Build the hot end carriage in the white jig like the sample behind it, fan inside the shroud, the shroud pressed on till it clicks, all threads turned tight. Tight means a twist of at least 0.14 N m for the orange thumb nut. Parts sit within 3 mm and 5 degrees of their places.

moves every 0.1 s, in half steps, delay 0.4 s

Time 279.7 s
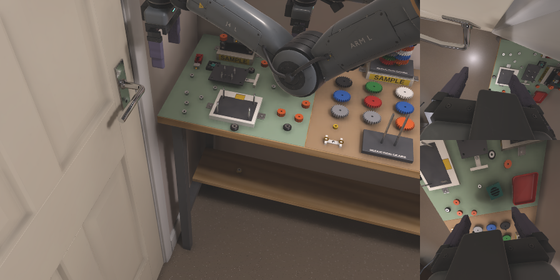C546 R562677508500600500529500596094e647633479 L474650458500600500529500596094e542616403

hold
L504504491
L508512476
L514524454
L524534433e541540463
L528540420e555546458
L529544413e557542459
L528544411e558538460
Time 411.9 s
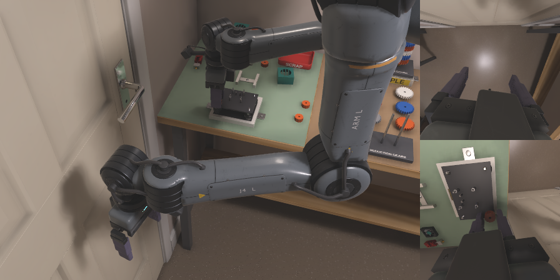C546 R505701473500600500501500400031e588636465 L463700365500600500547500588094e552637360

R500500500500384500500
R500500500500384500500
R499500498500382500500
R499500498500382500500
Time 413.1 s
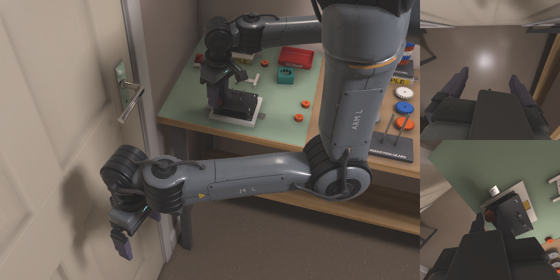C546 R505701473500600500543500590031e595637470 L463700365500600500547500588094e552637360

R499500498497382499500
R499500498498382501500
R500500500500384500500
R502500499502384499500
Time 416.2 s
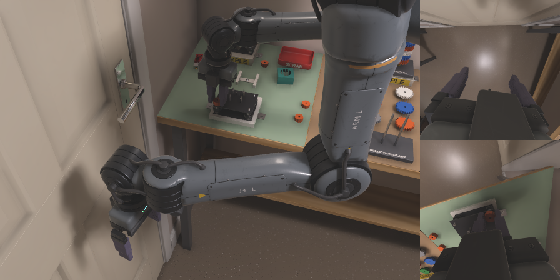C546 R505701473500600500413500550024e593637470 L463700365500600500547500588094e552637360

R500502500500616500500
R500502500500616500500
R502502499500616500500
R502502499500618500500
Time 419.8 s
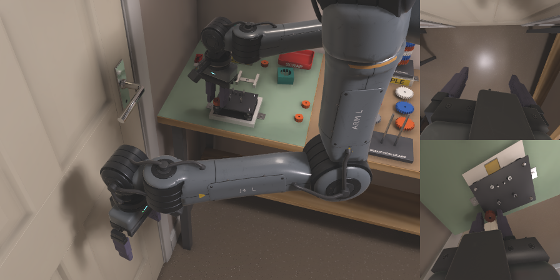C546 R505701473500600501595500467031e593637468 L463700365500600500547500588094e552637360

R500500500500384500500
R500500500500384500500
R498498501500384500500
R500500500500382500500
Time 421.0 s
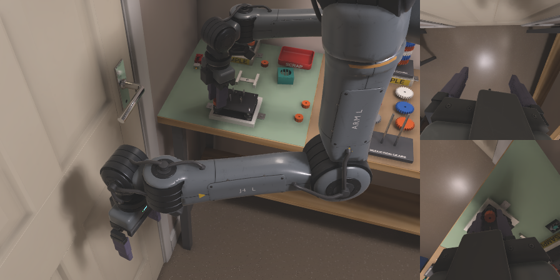C546 R505701473500600501438499578031e590636472 L463700365500600500547500588094e552637360

R500500500499384498500e495500498
R500500496499384498500e495500496
R498498501500386500500e499500498
R498500501500402500500e502500499
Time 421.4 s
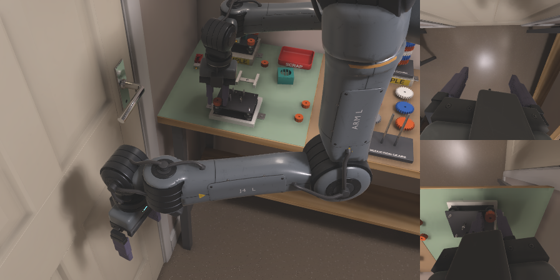C546 R505701474500600501401500489031e584635478 L463700365500600500547500588094e552637360

R502500499500426500489e502500499
R502500499500458500500
R500500500500486500500
hold
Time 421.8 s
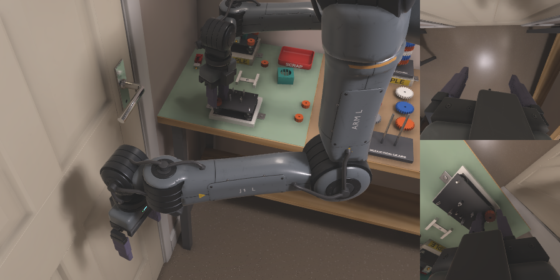C546 R505701474500600500441500420031e584635477 L463700365500600500547500588094e552637360

hold
R500500500
hold
R500500500500500500494
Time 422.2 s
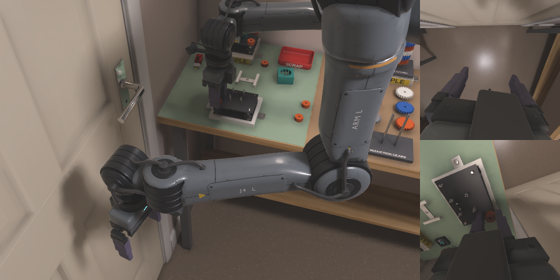C546 R505701473500600500457500410024e584635478 L463700365500600500547500588094e552637360

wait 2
R500500500500530500500
R500500500500562500500
R500500500500590500500
R500500500500608500500
R500500500500616500500
R500500500500616500500
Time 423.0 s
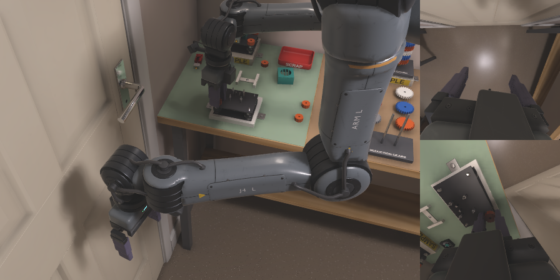C546 R505701473500600500437500422024e585636476 L463700365500600500547500588094e552637360

R500500500500616500500
R500500500500616500500
R500500500500616500500
R500500500500616500500
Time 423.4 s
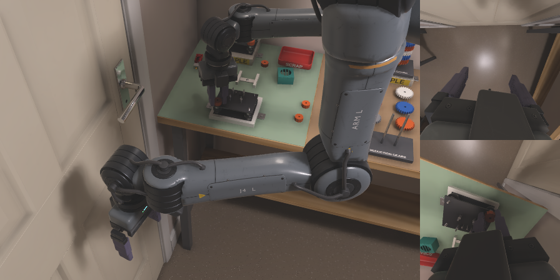C546 R505701473500600500400500497024e591637471 L463700365500600500547500588094e552637360

R500500500500618500500
R500500500500618500500
R502500499500616500500
R502500499500616500500
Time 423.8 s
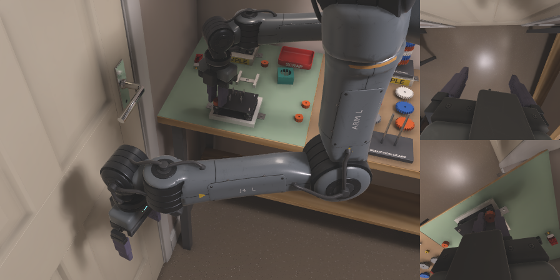C546 R505701473500600500435500576024e594637469 L463700365500600500547500588094e552637360

R500500500500616500500
R500500500500616500500
R500500500500618500500
R500500500500618500500
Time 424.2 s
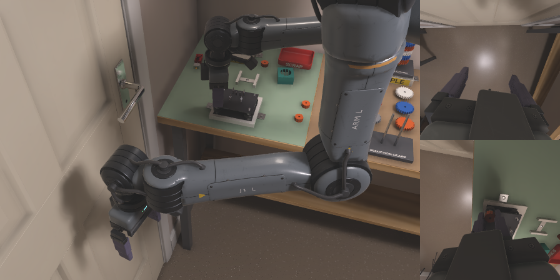C546 R505701473500600500519500598024e595637468 L463700365500600500547500588094e552637360

R499500498500616500500
R500500500500616500500e471496488
R500500500500616500500
R499500498500616500500
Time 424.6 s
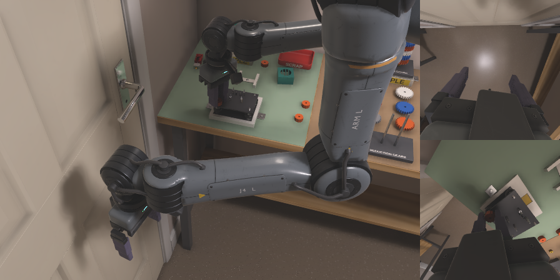C546 R505701473500600500583500556024e594637467 L463700365500600500547500588094e552637360

R497500499500618500500
R499502498500618500500e475492482
R499500498500616500500e490496489
R500500500500616500500e495498496
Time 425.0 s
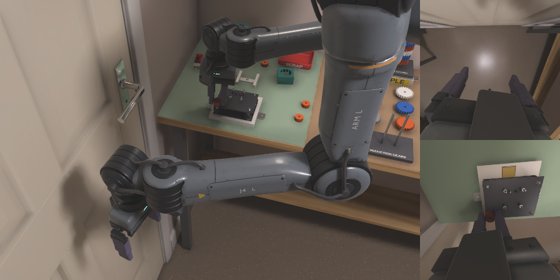C546 R505701473500600500596500471024e588636464 L463700365500600500547500588094e552637360

R500500500500616500500e499500498
R500500500500614500500e503500501
R500500500500598500500e499500498
R499500498500576500500e495500496
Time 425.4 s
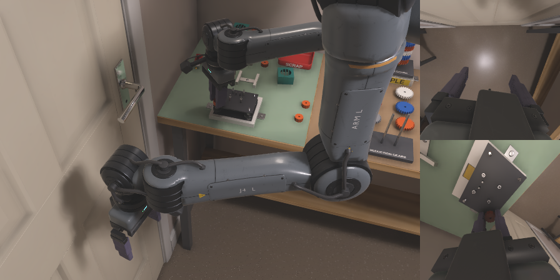C546 R505701473500600500527500404024e583635461 L463700365500600500547500588094e552637360

R499500498500544500500
R499500498500516500500
hold
hold
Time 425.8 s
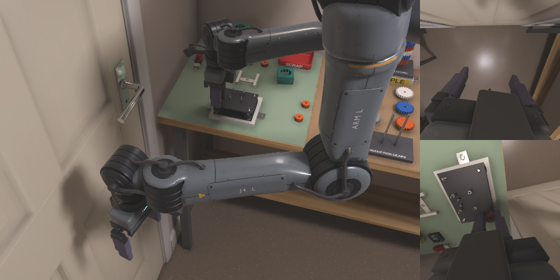C546 R505701474500600500462500408024e583635461 L463700365500600500547500588094e552637360

R499500498498500501510
hold
hold
hold
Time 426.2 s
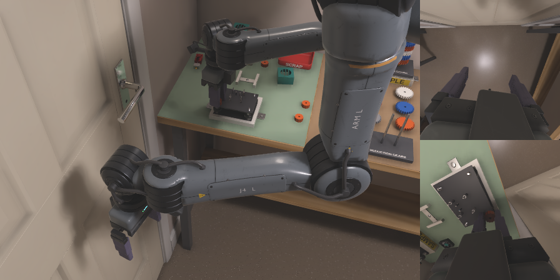C546 R505701474500600501450501413023e583635460 L463700365500600500547500588094e552637360

hold
hold
R501492502e507502521
R501474502e510506549
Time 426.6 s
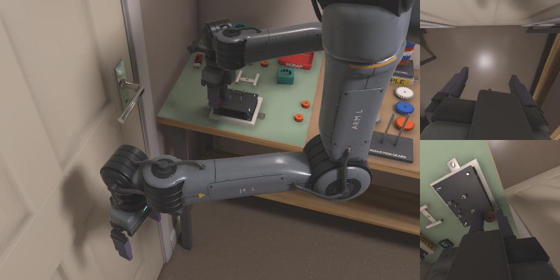C546 R505701473500600500450500413033e583635460 L463700365500600500547500588094e552637360

R507462514500486500505e518506569
R518462529500458500500
R534474548499432498500
R545492564499414498500
R548506574500404500500
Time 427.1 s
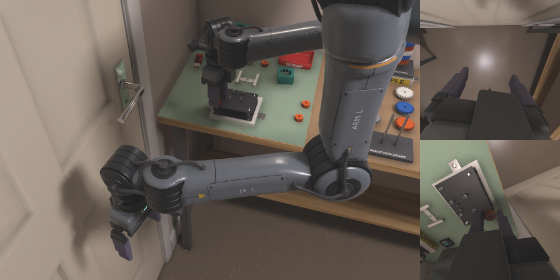C546 R505699473500600500450500413033e584635465 L463700365500600500547500588094e552637360

R548512574500402500500
R547514572500402500500
R548514574500402500500
R548514574500402500500
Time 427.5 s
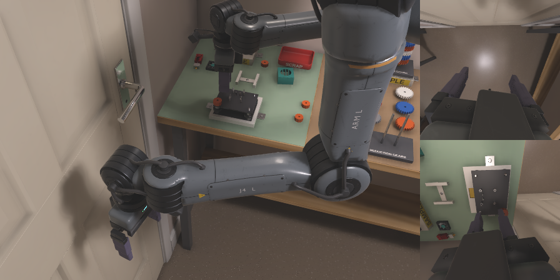C546 R512693483500600500495500400038e594637476 L463700365500600500547500588094e552637360

R548514574500402500500
R547514572500400500500
R548514574500400500500
R549514576500404500500
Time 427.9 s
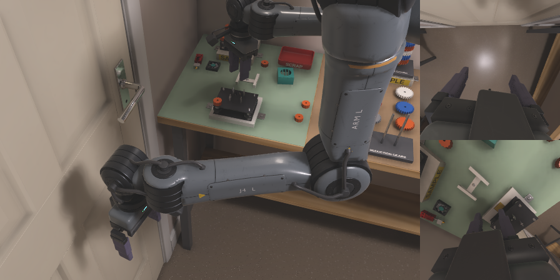C546 R524697502501600500571500430038e606637469 L463700365500600500547500588094e552637360

R549514576500408500500
R543514570500416500500
R537516557500426500500
R525514539500442500500
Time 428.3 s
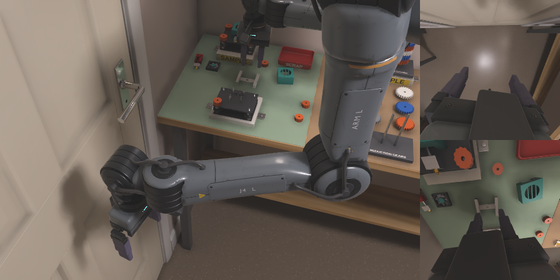C546 R535700518500600500600500498038e606637465 L463700365500600500547500588094e552637360

R513512520500462500500
R504508507500480500500
hold
R500500500
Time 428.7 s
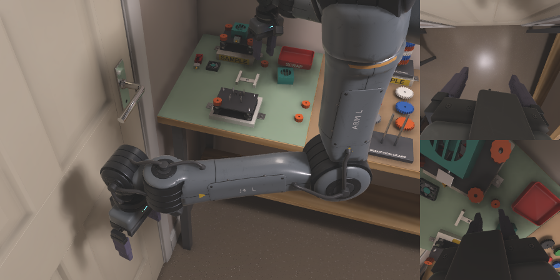C546 R544703532500600499584500555038e603637466 L463700365500600500547500588094e552637360

hold
hold
R500512500
R500524500
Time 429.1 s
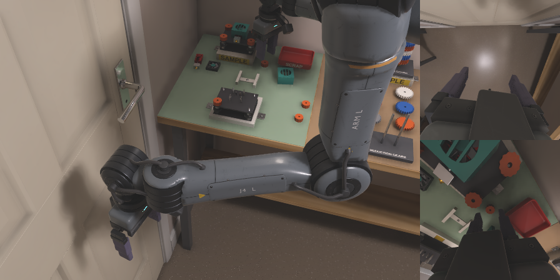C546 R545704534500600499575500566038e603637467 L463700365500600500547500588094e552637360

R500532500503500501500
R500532500
R502526499500500500500
R500514500500500500481
R500506500
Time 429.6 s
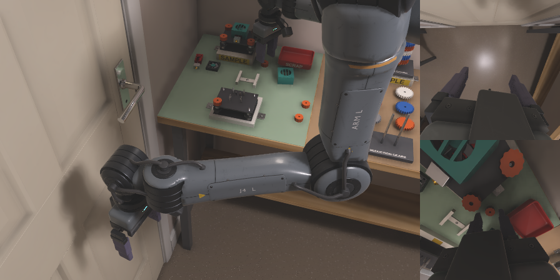C546 R544709534500600500576500566038e604637468 L463700365500600500547500588094e552637360

hold
hold
hold
hold
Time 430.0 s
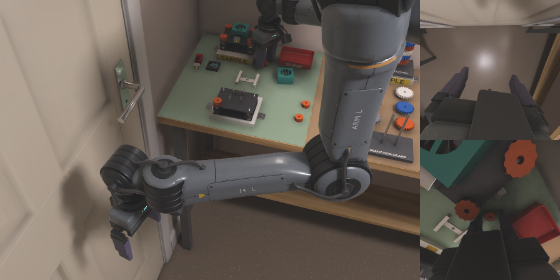C546 R545713534500600500576500565038e604637469 L463700365500600500547500588094e552637360

R500498500
R498486496500498500494
R493472490500488500500
R486470482500456500500
R479474473500422500500
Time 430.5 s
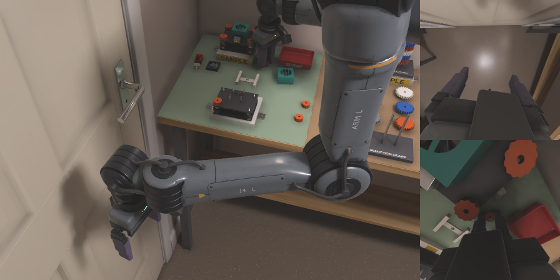C546 R545713534500600500576500565024e604637469 L463700365500600500547500588094e552637360

R472478460499406498500
R465480451497402499500
R462482450498400501500
R463486452500400500500
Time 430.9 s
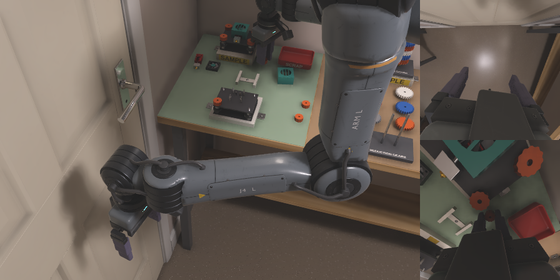C546 R543708532500600501565499576024e605637468 L463700365500600500547500588094e552637360

R465488455500400500500
R465488455498400501500
R466488452497400499500
R466488452499400498500
